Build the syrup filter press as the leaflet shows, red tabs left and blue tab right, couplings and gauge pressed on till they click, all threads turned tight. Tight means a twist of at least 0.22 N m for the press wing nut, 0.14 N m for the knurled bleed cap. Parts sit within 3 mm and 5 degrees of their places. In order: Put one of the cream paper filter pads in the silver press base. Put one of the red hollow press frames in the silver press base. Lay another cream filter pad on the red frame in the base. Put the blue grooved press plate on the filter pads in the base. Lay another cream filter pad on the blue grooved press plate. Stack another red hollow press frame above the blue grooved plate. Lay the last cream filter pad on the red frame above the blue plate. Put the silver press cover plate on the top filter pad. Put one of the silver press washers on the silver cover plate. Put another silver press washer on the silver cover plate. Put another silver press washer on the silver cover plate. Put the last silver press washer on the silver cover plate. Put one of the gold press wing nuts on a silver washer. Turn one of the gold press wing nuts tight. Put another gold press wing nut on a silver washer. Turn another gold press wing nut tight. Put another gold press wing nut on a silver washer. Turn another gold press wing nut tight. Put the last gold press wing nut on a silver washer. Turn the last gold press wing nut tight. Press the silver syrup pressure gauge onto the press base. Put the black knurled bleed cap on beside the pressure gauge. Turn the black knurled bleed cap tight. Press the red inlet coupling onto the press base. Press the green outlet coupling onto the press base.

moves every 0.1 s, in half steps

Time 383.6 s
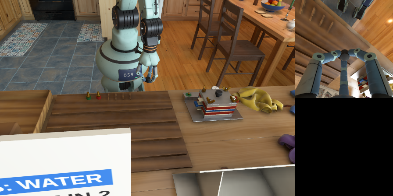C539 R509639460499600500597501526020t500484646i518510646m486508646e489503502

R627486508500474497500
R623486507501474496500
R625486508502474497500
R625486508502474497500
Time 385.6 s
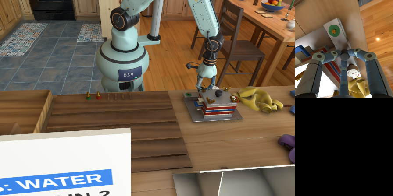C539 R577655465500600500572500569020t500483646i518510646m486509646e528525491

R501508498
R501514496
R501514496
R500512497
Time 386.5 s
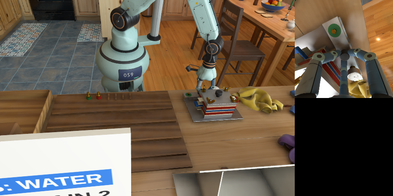C539 R577658464500600500572500569020t500483646i518510646m486509646e530528490

R500508500
R500506500
R500502500500502500500t500508496i488493494m510493495
R500502500500514500500t500510495i487492493m512492494
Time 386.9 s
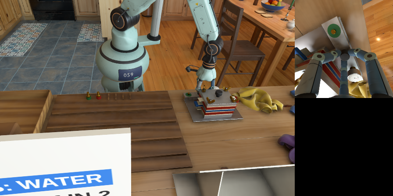C539 R577659464500600500573500569020t500483646i518510646m486509646e530528489

R500502500500526500500t500508496i488493494m510493495
R500502500500530500500t500510495i486493493m512492494
R500502500500530500500t500511495i485492493m513491493
R500502500500520500500t500512494i484492492m514491492
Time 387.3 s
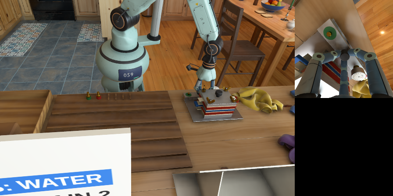C539 R577659464500600500585500552020t500483646i518510646m486509646e530528489

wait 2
Rt500509496i488494494m510493495
Rt500503499i496498499m504498499
Rt500499500i501500500m499501500
Rt500497500i503502500m497502500
Rt500495500i504502500m496502500
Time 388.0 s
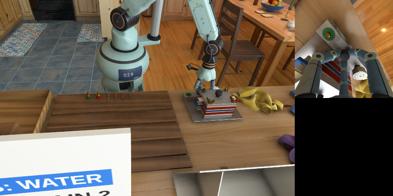C539 R577659464500600500587500549024t500482646i520510646m485510646e530528489

Rt500489500i509506500m489506500
Ri506504500m491504500
Ri502502500m494503500
R500498500498500499500
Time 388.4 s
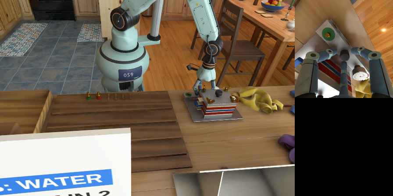C539 R577660464500600500587500549043t500471646i527515646m475514646e530528489

R499498502486500500500
R497498505472500497500
R497498510466500496500
R499496509468500497500
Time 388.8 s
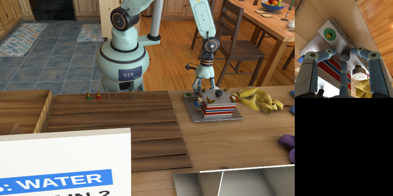C539 R577659464502599483587507549042t500471646i525514646m475515646e531525494

R501496506480500498500
hold
hold
hold
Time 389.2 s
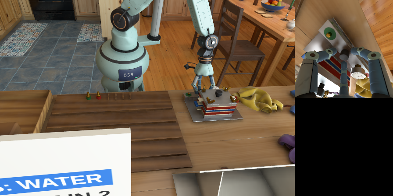C539 R577659465503597474587510548042t500471646i525514646m475515646e531525497

Rt500504500i497499500m504498500
hold
Ri497498501m504497500
Rt500504501i497498501m504497500
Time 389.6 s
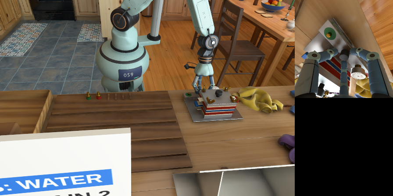C539 R577659465503597474587510548035t500475646i523513646m479512646e531525497

Ri497498500m504497500
Rt500504500i496497500m504498500
Rt500506500i495497500m504498500
Rt500506500m504498500
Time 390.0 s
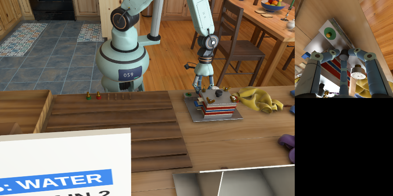C539 R577659465503597474587510548025t500480647i519510647m483510647e531525497

Rt500505500i495498500m501500500
Rt500501499i498499499m501499499
Rt500510495i486492493m514492493
Rt500519489i476486484m525486484
R500500500501508498500
R500500500501542488500t500518491
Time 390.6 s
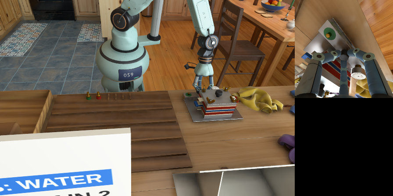C539 R577659465503597475588510546020t500484646i517509646m484509646e531525496

R500500500501580478500
R500500500503598475500m523486485
R500500500504600474500t500518491i474488485m524484484
R500500500503602472500t500517491i475490485m522484485
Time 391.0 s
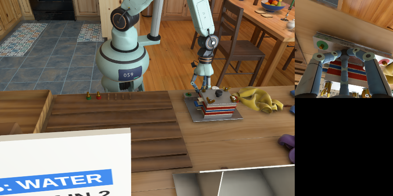C539 R577659465503597475598492480019t500484645i518508646m485511646e531525496

R501500498503600472500t500516492
R503500500503602472500t500517491i473489483m523482483
R502500497503602472500t500519490i470487480m525480480
R502500497501602471500t500521489i467486477m528478477
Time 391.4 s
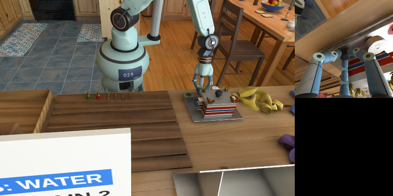C539 R577659465502597475554478419019t500485645i518508647m486511646e531525497

R502500497501602471500t500522488i465485475m529477475
R501500496501602471500i465486475
R502500494503602472500t500521488
R501500496501602474500
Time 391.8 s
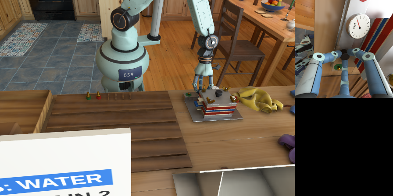C539 R577659466503597475478477405018t500485645i517508647m487511646e531525497

R499500494500602473500i465487475m527476477
R499500494500602473500
R499500494501596474500
R498500496499560484500
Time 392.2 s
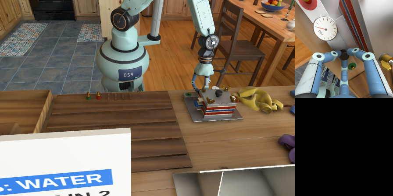C539 R577659465503597476416489448018t500484645i517507647m487509645e531525496

Rt500524487i464488475m525479480
R500502497498502499500
hold
hold
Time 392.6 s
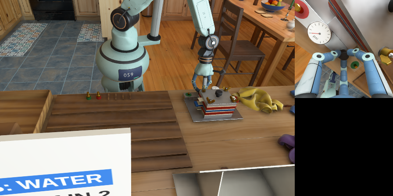C539 R577659465503597475411491455018t500483646i516508647m486507644e531525496

Rt500519490i474488483m521485487
Rt500507497i490496495m508495496
Rt500499500i501500500m500501500
Rt500497500i503502500m498501500
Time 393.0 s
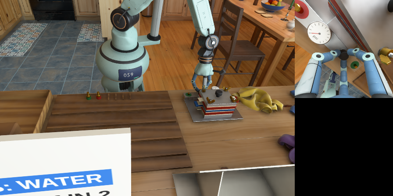C539 R577659465503597475411491455022t500481647i518509647m485508644e531525496

Rt500496500i504503500m496502501
R500502497t500490499i509506499m490506501
Rt500490500i507505500m489508502
Rt500494500m493505501
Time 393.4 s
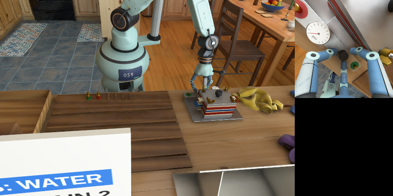C539 R577659465503597475411491455041t500471646i524513647m475514646e531525496

R500498500499492502500i502502500m498502501
R499496502497456510500
R499496504496416522500
R499498504497398528500i501501500
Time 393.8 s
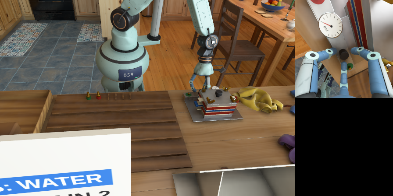C539 R577658465503596474439481423043t500471646i525515647m474515647e531524497

R499498504497392528500
R499498502497392528500
R500498500497396528500
R500500500497396528500i500499500
